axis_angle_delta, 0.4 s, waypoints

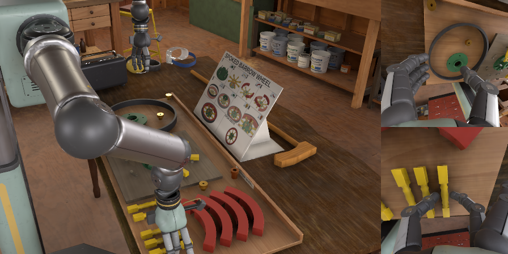R 273 -442 790, 1 -1 -100, 0 -100 1, 20, tips 0 -19 145, 23 102 129, 0 18 146, -23 99 132. L 476 409 958, -7 -23 -97, 6 -97 23, 64, tips 0 42 145, 23 -39 147, 0 -39 147, -23 -39 147. Base. Camera 20 -1168 1587, 34 80 -49, 92 -40 0

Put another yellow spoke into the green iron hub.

right position: 0.0 0.0 -0.1; rotation: -0.89 0.30 -0.35 0.1; gripper: 1.5; thumb: 0.0 0.4 0.0; index: 0.0 0.0 0.0; middle: 0.0 -0.4 0.0; ring: 0.0 0.3 -0.3
left position: 0.0 0.0 0.0; gripper: 6.4; thumb: 0.0 0.0 0.0; index: 0.0 0.0 0.0; middle: 0.0 0.0 0.0; ring: 0.0 0.0 0.0
base: 0.0 0.0 0.0
